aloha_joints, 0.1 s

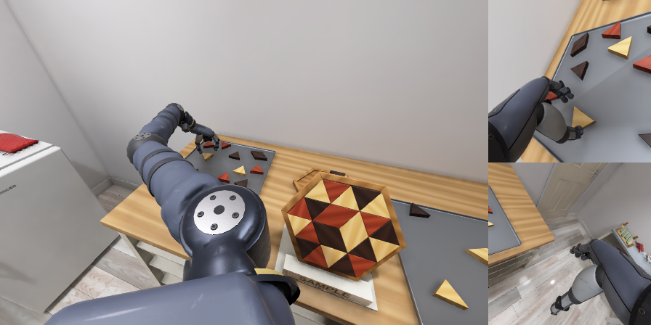R joints 97 38 -56 89 -114 102 -139, 597 -216 342, 0 0 -100, 100 0 0, 96, tips 15 -12 123, 21 106 124, 4 106 125, -13 107 122, -28 104 102. L joints 100 125 -97 43 122 -73 -74, 27 827 54, 1 0 -100, -97 -26 -1, 55, tips 15 -12 124, 23 -82 125, 7 -82 125, -10 -41 66, -21 -39 59. Torso joints 640. Base. Head 80 37. Camera 65 86 525, 14 78 -61, 98 -18 0
[1.739, 2.190, -1.696, 0.748, 2.127, -1.282, -1.285, 0.57, 0.015, -0.012, 0.124, 0.023, -0.082, 0.125, 0.007, -0.082, 0.125, -0.010, -0.041, 0.066, -0.021, -0.039, 0.059, 1.692, 0.671, -0.981, 1.553, -1.988, 1.788, -2.427, 1.00, 0.015, -0.012, 0.123, 0.021, 0.106, 0.124, 0.004, 0.106, 0.125, -0.013, 0.107, 0.122, -0.028, 0.104, 0.102, 0.640, 0.000, 0.000, 0.000, 1.391, 0.650]

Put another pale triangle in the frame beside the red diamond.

[1.798, 2.179, -1.755, 0.700, 2.109, -1.265, -1.322, 0.57, 0.015, -0.012, 0.124, 0.023, -0.082, 0.125, 0.007, -0.082, 0.125, -0.010, -0.041, 0.066, -0.021, -0.039, 0.059, 1.692, 0.672, -0.980, 1.554, -1.987, 1.788, -2.427, 1.00, 0.015, -0.012, 0.123, 0.021, 0.106, 0.124, 0.004, 0.106, 0.125, -0.013, 0.107, 0.122, -0.028, 0.104, 0.102, 0.640, 0.000, 0.000, 0.000, 1.390, 0.649]
